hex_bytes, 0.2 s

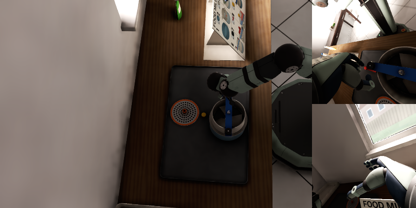R 61 1309 1059, -24 20 -95, -97 -8 23, 81, tips 13 -10 103, 18 89 104, 3 90 105, -11 90 102. L 89 1510 736, -17 98 -9, -63 -18 -75, 19, tips 14 -17 90, 14 -61 92, 6 -37 62, -8 -34 55. Base. Camera 2463, -12 90 42, 99 13 0

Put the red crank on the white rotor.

8008008008008008000008008008008008008008008008008008008006EB6B87E379A7C54F8C46800800800800800800800800800800800800800800800
